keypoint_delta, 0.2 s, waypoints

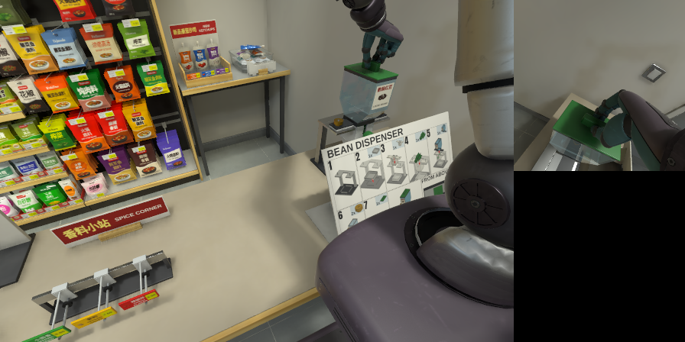R 321 219 738, 3 97 22, 92 -11 37, 8, tips 16 34 123, 23 57 125, 7 57 124, -9 41 58, -21 38 54. Base. Camera 1419, -4 63 77, 100 6 0

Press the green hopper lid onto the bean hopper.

R500499501507499500493501494t503529487i498485493m498485493r500500500l501500500 B500500500
